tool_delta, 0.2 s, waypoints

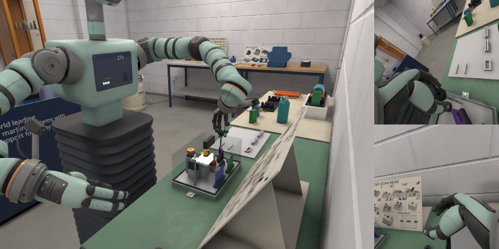R -134 258 344, 54 57 62, 75 0 -66, 35, tips 13 15 104, 20 63 105, 6 63 105. L 119 333 796, 0 100 0, 38 0 -92, 35, tips 13 -15 105, 20 -63 105, 6 -63 105. Base. Camera 469, -1 36 93, 100 2 0

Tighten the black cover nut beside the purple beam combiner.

R500500500500500500501t500500500i500501500m500500500 L501500501500500492500t500500500i500500500 B500500500
